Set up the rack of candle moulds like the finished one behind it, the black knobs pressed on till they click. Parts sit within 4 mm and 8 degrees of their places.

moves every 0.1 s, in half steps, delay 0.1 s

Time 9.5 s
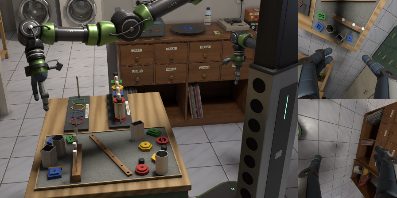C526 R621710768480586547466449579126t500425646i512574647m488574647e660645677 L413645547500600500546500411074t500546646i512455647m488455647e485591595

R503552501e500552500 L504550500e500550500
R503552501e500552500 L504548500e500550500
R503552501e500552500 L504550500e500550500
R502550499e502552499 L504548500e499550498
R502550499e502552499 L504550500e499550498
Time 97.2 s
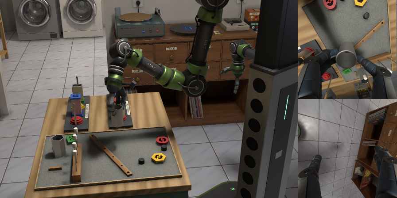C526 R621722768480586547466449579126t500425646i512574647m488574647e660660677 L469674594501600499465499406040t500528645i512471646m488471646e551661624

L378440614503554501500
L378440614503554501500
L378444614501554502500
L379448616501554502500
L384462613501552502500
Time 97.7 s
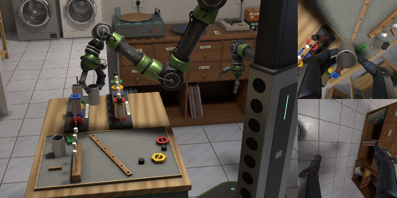C526 R621722768480586547466449579126t500425646i512574647m488574647e660660677 L443662619501600499431500428040t500528645i512471646m488471646e529655628

L390478604501550502500
L405504590501542502500
L421532574501536502500
L447568551502526503500
L467596530502518503500
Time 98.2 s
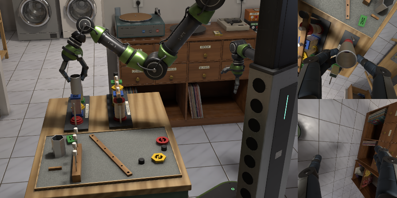C526 R621722768480586547466449579126t500425646i512574647m488574647e660660677 L421662640501600499411500454040t500528645i512471646m488471646e513646636

L487614513501512502500
L498614504
L503600501501504502500
L504582500501504502500
L503556498
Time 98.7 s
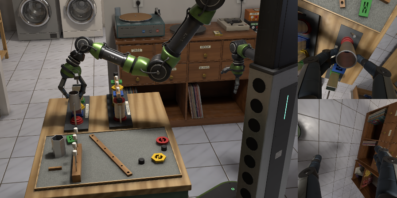C526 R621722768480586547466449579126t500425646i512574647m488574647e660660677 L418684643500600499408500461040t500528645i512471646m488471646e517648636

L503536498
hold
L502504499
hold
hold
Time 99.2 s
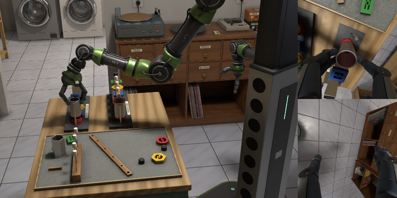C526 R621722768480586547466449579126t500425646i512574647m488574647e660660677 L418691643500600500407500462040t500528645i512471646m488471646e519650635

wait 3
L504496500
hold
L504496500
hold
hold
L502504499502500499500
L501512497502500496500
L501520497
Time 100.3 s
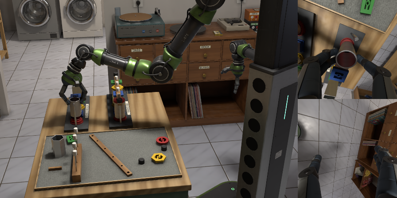C526 R621722768480586547466449579126t500425646i512574647m488574647e660660677 L419691643500600500408500462040t500528645i512471646m488471646e519650635

L501520497
L502518499
L502514499
L502510499
L504508500
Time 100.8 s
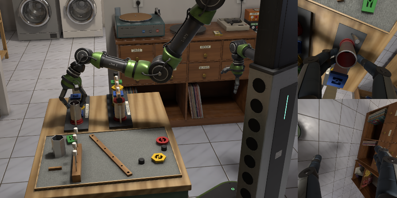C526 R621722768480586547466449579126t500425646i512574647m488574647e660660677 L418696642502600501408502462040t500528645i512471646m488471646e518649635

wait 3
L502498499t500489498i500510498m500510498
L502500499t500496499i500503499m500503499
Lt500501500i500499500m500499500
L502496499t500502500i500498500m500498500
L503482501t500503500i500497500m500497500
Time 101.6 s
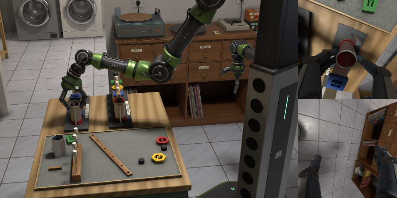C526 R621722768480586547466449579126t500425646i512574647m488574647e660660677 L418697642502600501408502462042t500529645i512470646m488470646e519650635

L502462499t500504500i500496500m500496500
L502436492500494500500t500513500i500488500m500488500
L501420478500486500500t500513500i500488500
L498418447500470500500i500491500m500491500
L496430413498454501500t500505500
